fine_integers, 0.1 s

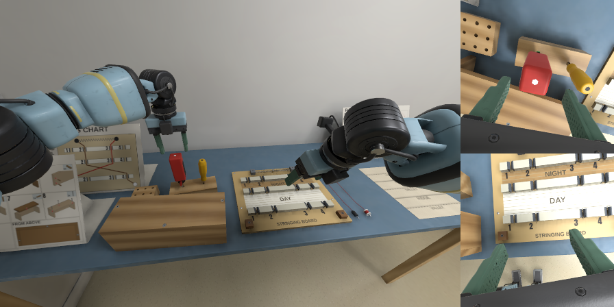R 442 -240 252, 42 6 -91, 14 -99 0, 80. L 623 139 256, 0 0 -100, 10 -99 0, 68. Base. Camera 159 -9 547, 82 -8 -57, -10 -99 0
44225,-24009,25202,-30265,-2182,-6690,7988,62252,13901,25571,31370,1630,-63,6776,0,0,0

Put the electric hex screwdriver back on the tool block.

done
